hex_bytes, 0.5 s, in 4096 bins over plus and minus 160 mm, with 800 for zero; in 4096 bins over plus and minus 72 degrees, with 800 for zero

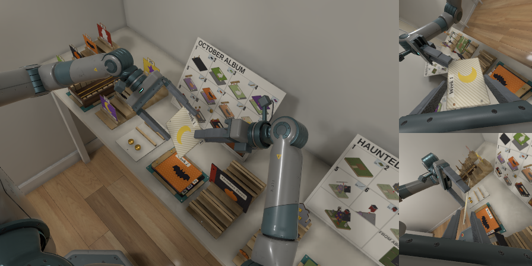R 43 664 524, -73 56 39, 67 70 24, 30. L -27 691 588, 72 51 -46, -66 71 -25, 109. Base. Camera 922, 4 78 63, 100 -5 0

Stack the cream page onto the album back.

67597458976D7BA6A9C4F75699A8C87947AD6A42E0800800800
